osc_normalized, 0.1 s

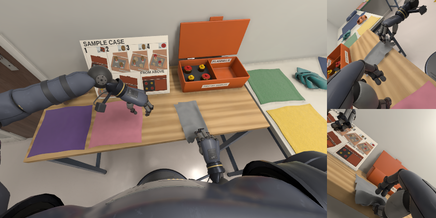R 305 -201 874, 76 0 -64, 64 0 76, 20, tips 15 28 124, 24 61 125, 7 65 125, -10 41 66, -21 39 59. L 418 50 963, 0 -1 -100, 17 99 -1, 36, tips 15 -22 124, 24 -72 125, 7 -72 125, -10 -40 66, -21 -39 60. Base. Head -8 58. Camera 118 -9 1455, 52 -7 -85, -14 -99 0

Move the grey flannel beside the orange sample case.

[-0.007, -0.004, -0.006, 0.000, 0.000, 0.000, 0.75, 0.000, 0.008, 0.000, 0.000, -0.009, 0.000, 0.000, -0.008, 0.000, 0.000, 0.000, 0.000, 0.000, 0.000, 0.000, 0.000, 0.000, 0.000, 0.000, 0.000, 0.000, 0.26, 0.000, 0.000, 0.000, 0.000, 0.000, 0.000, 0.000, 0.000, 0.000, 0.000, 0.000, 0.000, 0.000, 0.000, 0.000, 0.000, 0.000, 0.000, 0.000, 0.000]
